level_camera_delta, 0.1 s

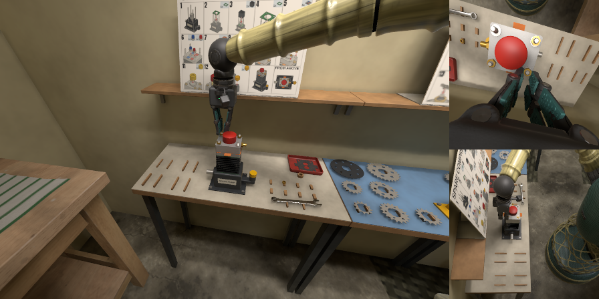R -5 288 549, -1 100 1, -97 -1 23, 14. Camera 508, 0 57 82, 100 0 0

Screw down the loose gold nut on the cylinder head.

R492499501500459499514
